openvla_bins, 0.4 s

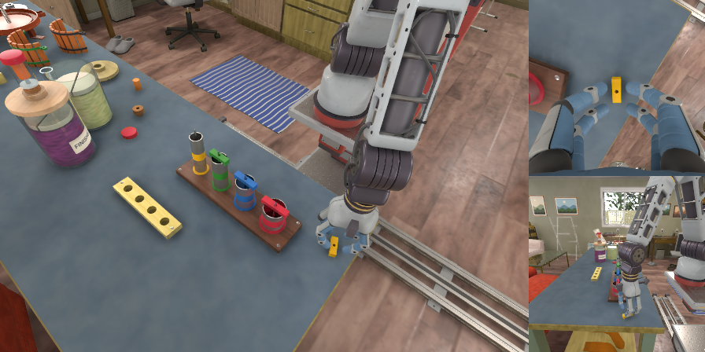R 167 144 648, -7 64 76, 96 25 -12, 25, tips 18 -21 146, 18 21 146, -18 21 147, -18 -21 146. Camera 623, 6 -64 -77

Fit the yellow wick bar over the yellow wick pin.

128 132 131 128 128 128 51 128 128 128 128 128 128 128 128 128 128 128 128
